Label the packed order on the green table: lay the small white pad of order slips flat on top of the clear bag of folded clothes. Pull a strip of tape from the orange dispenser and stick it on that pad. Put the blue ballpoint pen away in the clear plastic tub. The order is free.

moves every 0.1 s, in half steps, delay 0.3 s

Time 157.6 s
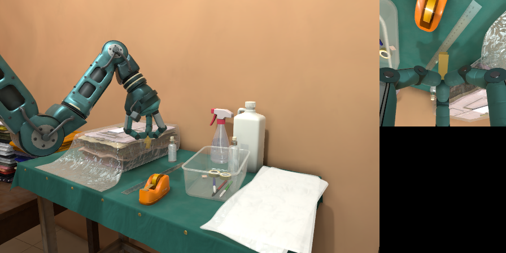C512 R469549444506593536413487548002t500488636i510506636m496502634e415537396

R461500570510462501500
R459504569508462501500
R459506569508460503500
R460504571507460505500
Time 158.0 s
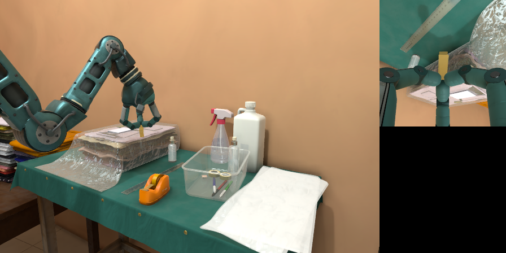C512 R461545458496590543403486522002t500488636i510506636m496502634e415536399

R460506571505462507500
R460506571503462506500
R460506571503462506500
R460506571503462508500
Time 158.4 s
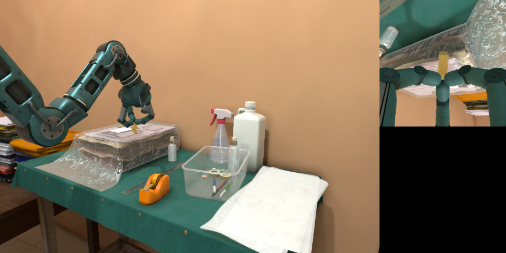C512 R452546472482588544402483493002t500488636i510506636m496502634e414534403

R461508570501462510500
R461510570499462510500
R461512570499464510500
R459514569499476506500
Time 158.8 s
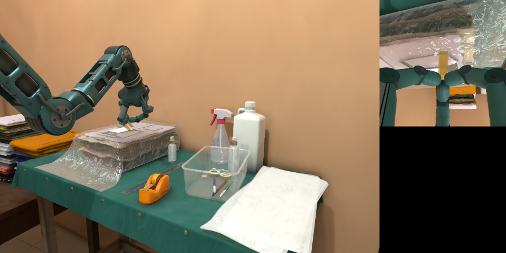C512 R443548487466586538408478467002t500488636i510506636m496502634e416529411

R459516563
R463516556
R470514544502500500500
R478512533
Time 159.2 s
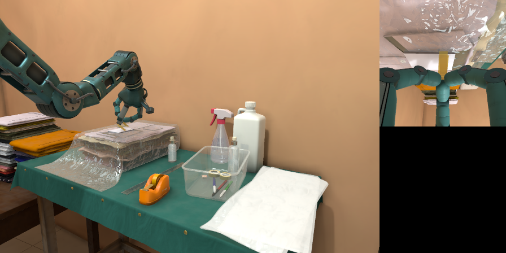C512 R435550501454584528419472448002t500488636i510506636m496502634e418521421

R485510524
R492506513
hold
hold
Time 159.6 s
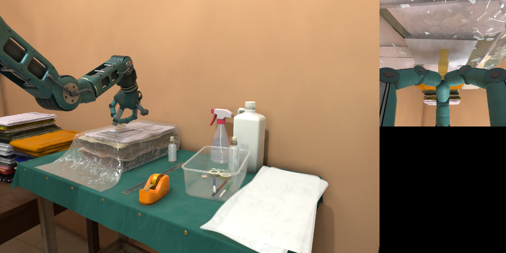C512 R429553509453584528419472448002t500488636i510506636m496502634e415517426

hold
R499502496495502491500
R495506489490502483500
R490510487485500476500
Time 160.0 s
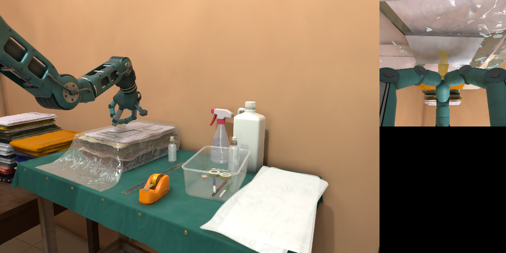C512 R428554511453584528419473448002t500488636i510506636m496502634e414517427

R490514483482500471500
R490514485482500471500
R492514485482500471500
R494514487482500471500
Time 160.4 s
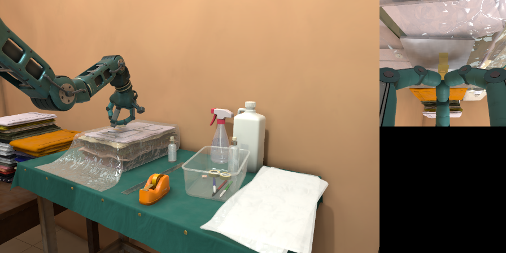C512 R427555508465591522416479450002t500488636i510506636m496502634e411518427

R495512491482500469500
R497510496482500469500
R500506498482500471500
R502504500482500471500
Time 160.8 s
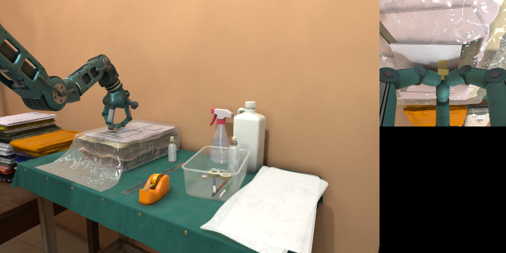C512 R427558505484598510412491453002t500488636i510506636m496502634e405518429

R502502500484500472500
R500502500488500480500
hold
hold
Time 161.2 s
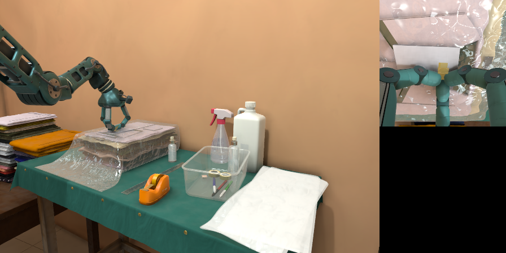C512 R427560504505600497412503453002t500488636i510506636m496502634e399515433

R500500498
hold
hold
R502500498
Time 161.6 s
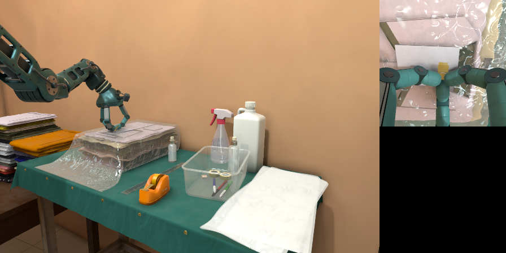C512 R427560504511599493412507453002t500488636i510506636m496502634e397513435

R504500497
R506500497
R506500497
hold
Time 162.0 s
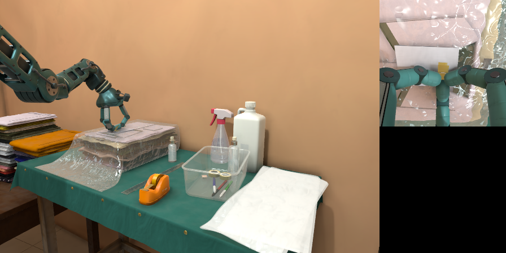C512 R428560504511599493412506453002t500488636i510506636m496502634e397513435

R502502498
R500504500
hold
R500502500
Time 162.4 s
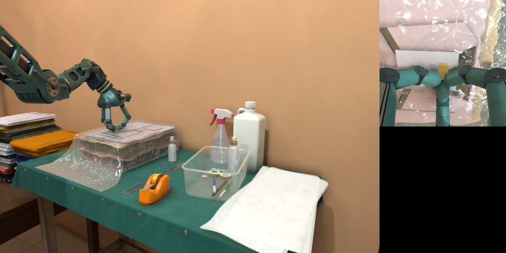C512 R429560503511599493412506453002t500488636i510506636m496502634e397514434

hold
Rm502499499
Rt500501501i499500501m500500502
Rt500504501i497498501m501499502
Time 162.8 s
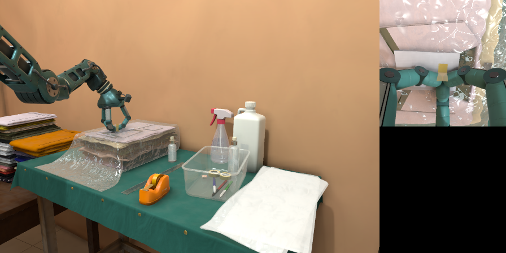C512 R429560503511599493412506453001t500489635i509505635m495503634e397514434

hold
Rt500505500i495497500
Rt500502499i497498498m502499499
R500502500498500498500t500504497i494497495m506497496
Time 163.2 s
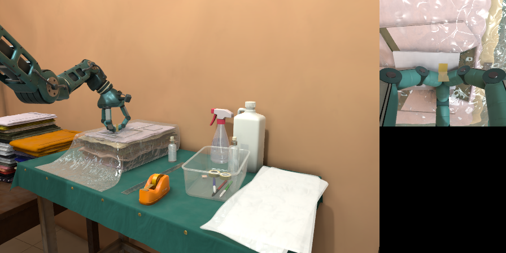C512 R429560503511599493412507453000t500491637i509505637m495503636e397514434

R500504500497500496500t500505497i494496495
R500506500497500494500t500505497
R500506500497500494500
Rt500504497
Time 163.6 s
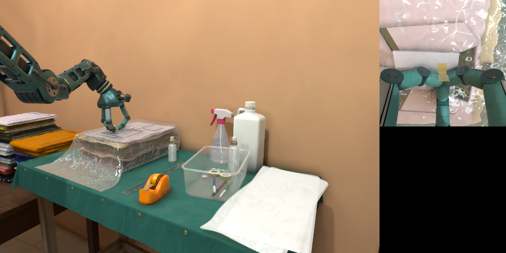C512 R429560503512599493412507453000t500492637i507504637m495503637e397514434

R500504500498500500500
hold
R502504498
hold
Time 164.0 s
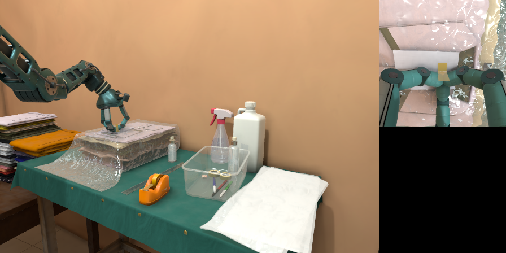C512 R429560503515598491412509453000t500492637i507504637m495503637e396513435

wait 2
R502504498t500503498i496498496m504498497
R504504497t500496499i502501498m497502499
R506504497t500489501i509505499m490506500
R509502495t500487502i511506500m487507501
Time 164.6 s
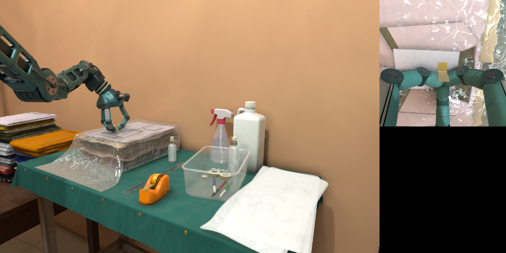C512 R429560503515599491412509453000t500492637i507504637m495503637e396513435

R509500495t500489502m489507501
R509500495t500492500m491505501
R509502495m494503501
R507502495
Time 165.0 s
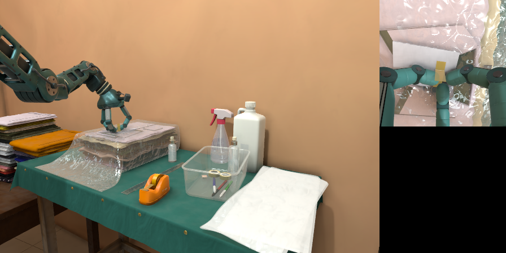C512 R430561503515598491412509453015t500483637i514508636m488507636e397513435

R504500497m499500500
R504500497m501499500
Rt500500501m502499500
Rt500501501m502499500
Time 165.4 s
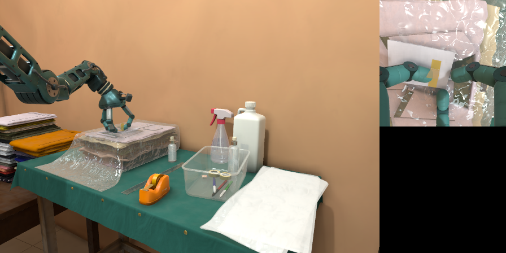C512 R431561502515598491412509453030t500476636i519511637m479512637e397514434

Rt500502501m502499500
hold
Rt500501500
Rt500501500
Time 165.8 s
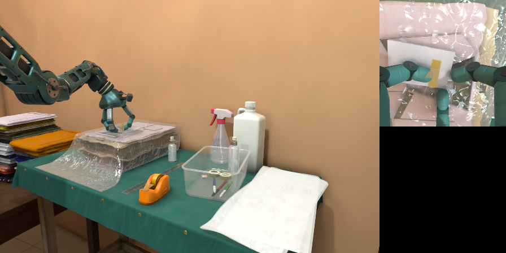C512 R432560501515598491412509453029t500476636i519511637m480511637e398515434

hold
R500498500
R500496500
R500492502
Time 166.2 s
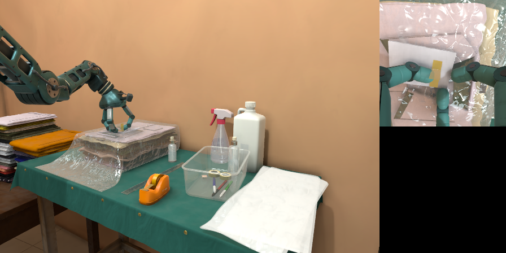C512 R432560501515598491412509453026t500478636i519511637m481511637e398514434

R500490502
R500488500
R500488500
R500492500
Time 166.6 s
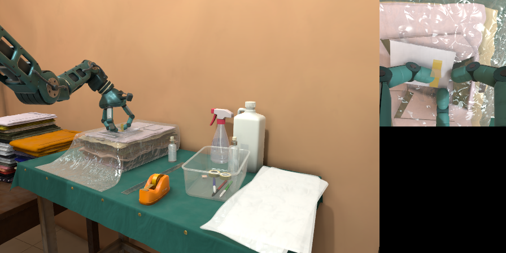C512 R432560501515598491412509453026t500479636i519511637m481511637e398514434

hold
hold
R512498500
R524498499
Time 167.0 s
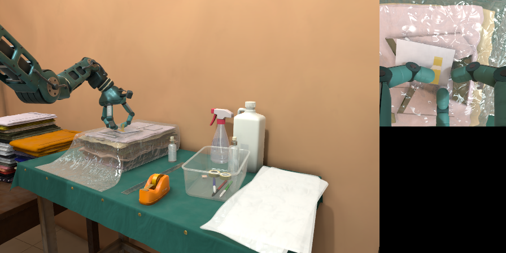C512 R432558502515598491412509453026t500479636i519511637m481511637e398514434

R531498498
R529504498
R516510500
R506514501
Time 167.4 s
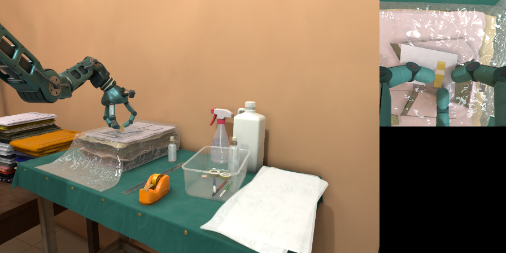C512 R435557501515598491412509453026t500479636i519511637m481511637e399513434

hold
hold
R502496498
R504490497
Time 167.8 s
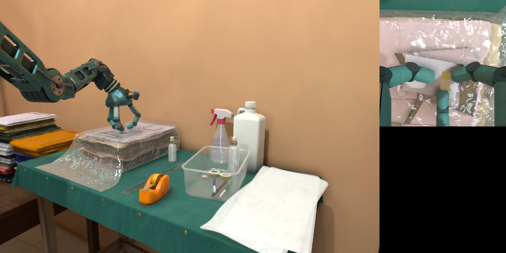C512 R437559501515598491412509453026t500479636i519511637m481511637e401513434

R511492489
R518496484
R523500479
R521500481
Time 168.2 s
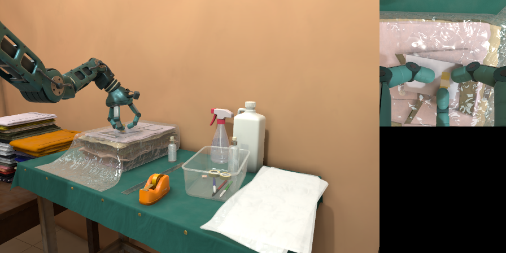C512 R438558501515598491412509453026t500479636i519511637m481511637e401513434

R514506486
R505510495
hold
hold
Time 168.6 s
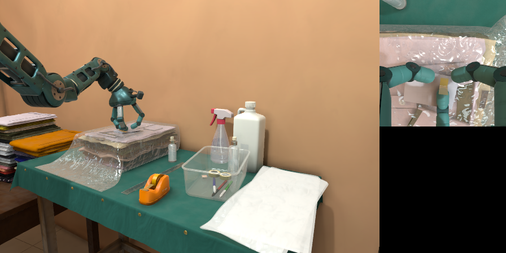C512 R442558497515598491412509453026t500479636i519511637m481511637e403516431

hold
hold
hold
hold
R500502500503500504500
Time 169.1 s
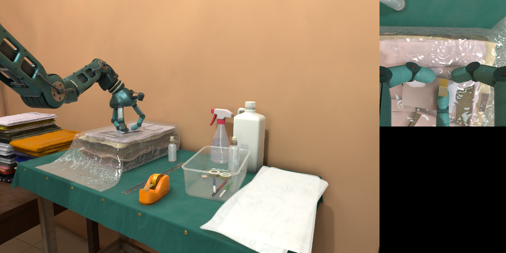C512 R443559497515598491412509453026t500479636i519511637m482510636e403517431

R502504500505500509500
R502504498506500513500
R502506498506500513500m499501501
R500508498
R500508500502500502500
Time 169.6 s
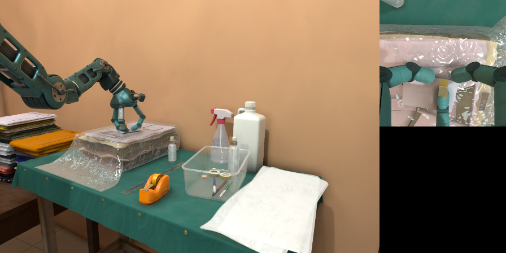C512 R442559497511599493412506453026t500479636i519511637m482510636e404517430

hold
Rm498501501
hold
Rm498501502
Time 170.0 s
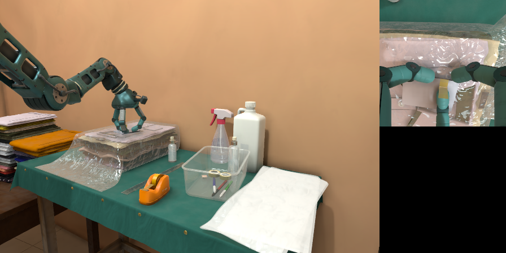C512 R442560497506600496412504453025t500479637i519511637m482510636e405518429

hold
Rm497502503
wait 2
R500500500
R500496500m497502503
R496494503
R491492507m498501502
R489494511
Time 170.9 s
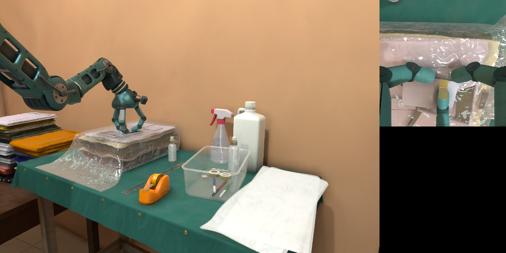C512 R443560497506600496412503453026t500479637i519511637m482511636e406518429

R489498511m501499500
R491506509m502499498
R496510503
R500512500
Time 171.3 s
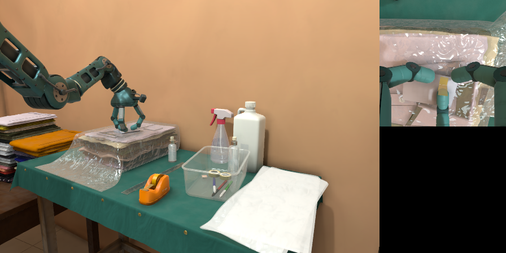C512 R441559498506600496412503453028t500479637i519511637m479512638e405517430

R500510500
Rm500500501
hold
Rm498501502
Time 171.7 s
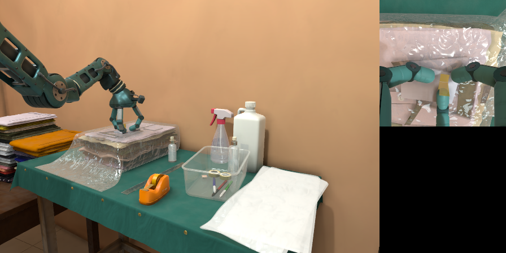C512 R440560499506600496412504453026t500479637i519511637m482510636e404516431

hold
Rm497502503
hold
Rm496502504
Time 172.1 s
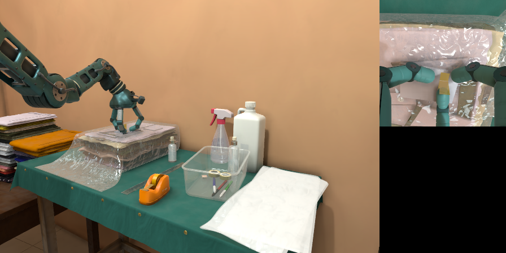C512 R440560499506600496412504453024t500479636i519511637m484509635e404516431

Rm496503504
Rm495503504
hold
hold
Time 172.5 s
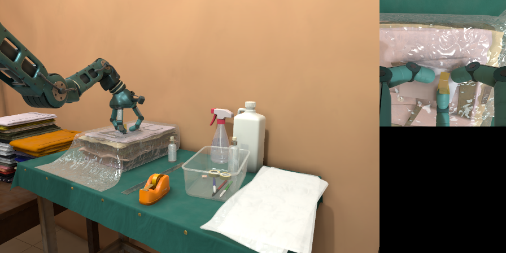C512 R440560499506600496412504453025t500479637i519511637m483510635e404516431

hold
R500502498
R500498498
R500494500m496502503
R500490500
R500488500
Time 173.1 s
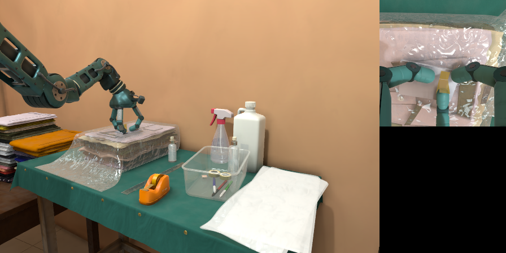C512 R440560499506600496412504453026t500479637i519511637m481511636e404516431

R500486500m501500500
Rm503498498
hold
Rm502499498
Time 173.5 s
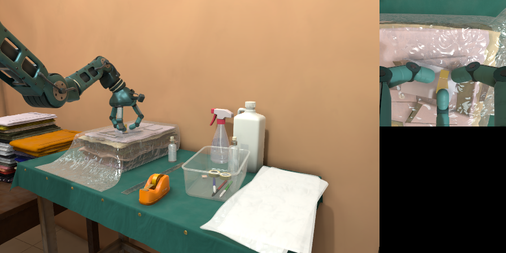C512 R440558499506600496412503453029t500479637i519511637m478513639e404516431

hold
hold
R507500495
R511500489
R516502486
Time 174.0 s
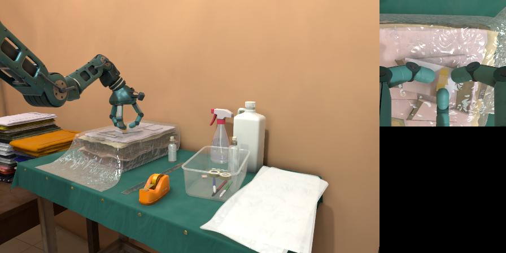C512 R440557499506600496412504453026t500479637i519511637m481511637e404516431

R516502486
R514502488
R511502491
R509502493
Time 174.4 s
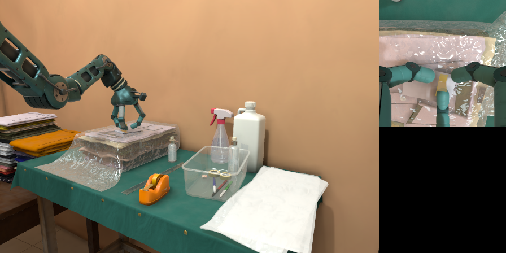C512 R442557497506600496412504453026t500479637i519511637m481511637e405517430

R507500495
hold
hold
R500500500
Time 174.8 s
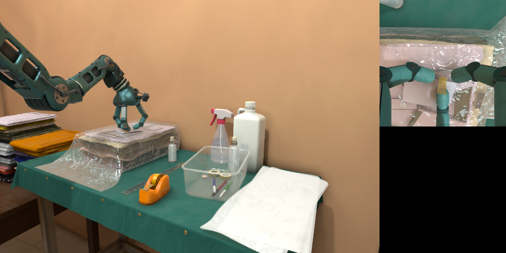C512 R444558495506600496412504453026t500479637i519511637m481511637e406518429

hold
R500500500502500500500t500502500i497498500m503499500
R500496498514500504500t500501499i498499499m502499499
R500488498521500507500t500503498i495497497m505497497
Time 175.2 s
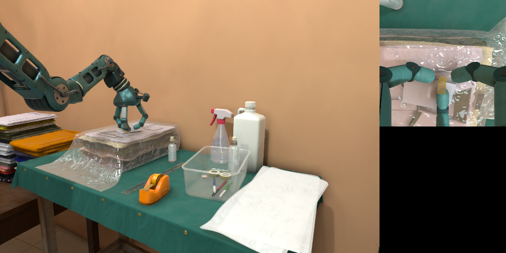C512 R445558495506600496412504453026t500479637i519511637m481511637e407518428

R501466496518500504500t500500499i499499500m501500500
R499446494t500501500i497498499m502499499
R499438478506510499500t500500501i501501501m499500501
R501444458510520499500t500501500i499499499m501499499
